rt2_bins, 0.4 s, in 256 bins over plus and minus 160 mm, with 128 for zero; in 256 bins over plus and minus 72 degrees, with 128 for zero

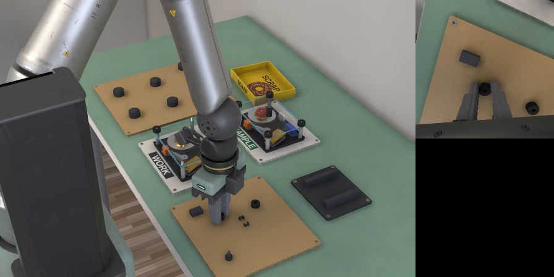R -1 -319 820, 0 0 -100, 45 -89 0, 17. Base. Camera -770 95 1657, 71 -36 -60, -46 -89 -2

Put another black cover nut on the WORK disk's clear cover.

0 129 128 142 128 128 184 234 128 128 128
